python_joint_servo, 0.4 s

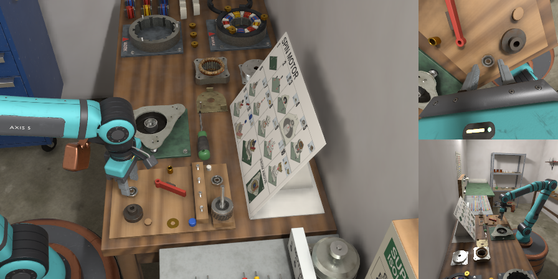R joints 13 -25 133 0 72 -148, 381 -74 850, 0 0 -100, -70 -71 0, 41. Camera 233 -841 1801, 30 62 -73, 89 -46 -1
arm.servo_j([0.227, -0.434, 2.316, 0.000, 1.256, -2.587])
arm.gripper.move(0.041)

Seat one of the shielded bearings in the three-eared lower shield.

arm.servo_j([0.224, -0.431, 2.320, -0.002, 1.248, -2.583])
